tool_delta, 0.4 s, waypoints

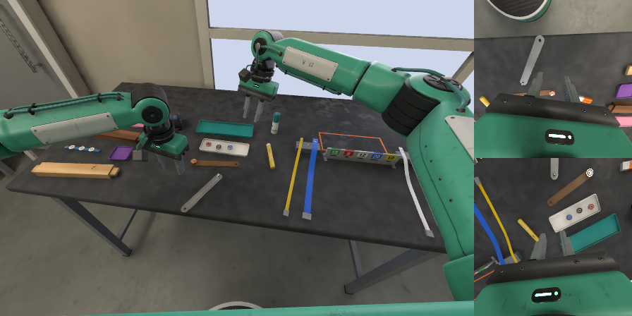R 48 397 557, -17 97 -16, -89 -8 46, 28. L -183 447 377, 0 100 0, -93 0 36, 40. Camera 564, 0 73 68, 100 0 0

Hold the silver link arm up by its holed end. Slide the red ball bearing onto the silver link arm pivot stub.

R517598564487517543500 L530443570500500532500
